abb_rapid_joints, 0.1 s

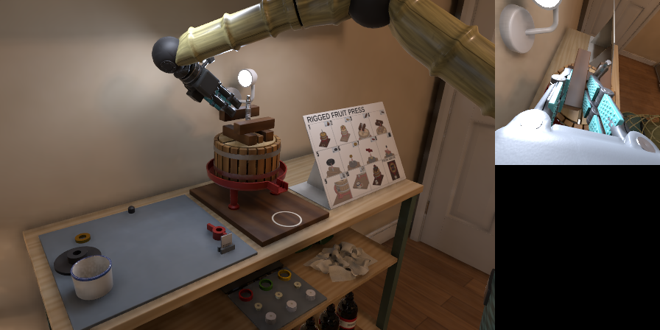R joints 126 3 27 62 116 103 130, 899 -236 1043, -18 -75 -64, -97 23 0, 29. Torso joints 498. Camera 227 542 1274, 56 -74 -37, -79 -62 3
MoveAbsJ [125.9,3.3,27.4,61.8,115.5,102.7,129.9], vmax, fine, tool0;
g_MoveTo 29.3;
Set_torso [498.1];

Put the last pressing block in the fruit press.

MoveAbsJ [125.6,3.4,27.2,62.5,115.6,102.5,130.9], vmax, fine, tool0;
g_MoveTo 19.7;
